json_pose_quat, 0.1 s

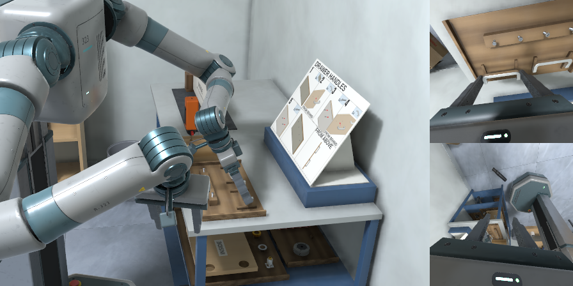R 428 -391 274, -2 50 -87, -100 -3 1, 64. L 518 136 46, 40 14 -91, -33 94 0, 105. Base. Camera 607 -1263 902, -11 89 -45, 99 14 3
{"right": {"position": [0.428, -0.391, 0.274], "rotation": [0.177, -0.691, 0.675, 0.188], "gripper": 0.064}, "left": {"position": [0.518, 0.136, 0.046], "rotation": [0.214, -0.162, 0.963, 0.039], "gripper": 0.105}, "base": [0.000, 0.000, 0.000]}

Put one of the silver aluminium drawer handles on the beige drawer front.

{"right": {"position": [0.428, -0.392, 0.274]}, "left": {"position": [0.518, 0.136, 0.066], "rotation": [0.214, -0.163, 0.962, 0.040], "gripper": 0.095}}
